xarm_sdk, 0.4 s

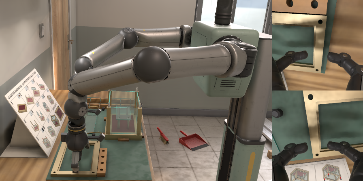R 627 13 53, 1 9 -100, 0 100 9, 35, tips 0 -28 129, 23 102 129, 0 25 130, -23 103 129. L 600 240 56, 0 -9 -100, 3 100 -9, 36, tips 0 28 129, 23 -101 131, 0 -26 131, -23 -100 131. Base. Camera 476 1161 656, -7 -95 -32, -100 6 5
right.set_servo_cartesian([626.5, 13.0, 53.4, 174.9, 0.3, 179.9])
right.set_gripper_position(238)
right.move_thumb(0.0, -27.5, 128.9)
right.move_index(23.0, 102.5, 129.0)
right.move_middle(0.0, 25.5, 130.4)
right.move_ring(-23.0, 103.1, 128.7)
left.set_servo_cartesian([599.8, 240.1, 56.2, -174.7, 0.0, 178.5])
left.set_gripper_position(242)
left.move_thumb(0.0, 27.6, 129.4)
left.move_index(23.0, -100.9, 130.8)
left.move_middle(0.0, -26.0, 130.7)
left.move_ring(-23.0, -100.2, 131.3)
base.move(0.0, 0.0, 0.0)

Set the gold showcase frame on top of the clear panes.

right.set_gripper_position(239)
right.move_thumb(0.0, -27.7, 128.7)
right.move_index(23.0, 103.3, 129.3)
right.move_middle(0.0, 25.5, 130.5)
right.move_ring(-23.0, 102.4, 128.9)
left.set_servo_cartesian([603.3, 236.6, 52.9, -174.7, 0.0, 179.5])
left.set_gripper_position(244)
left.move_thumb(0.0, 27.5, 129.4)
left.move_index(23.0, -103.3, 129.1)
left.move_middle(0.0, -25.7, 130.9)
left.move_ring(-23.0, -103.1, 129.0)
base.move(0.0, 0.1, 0.0)
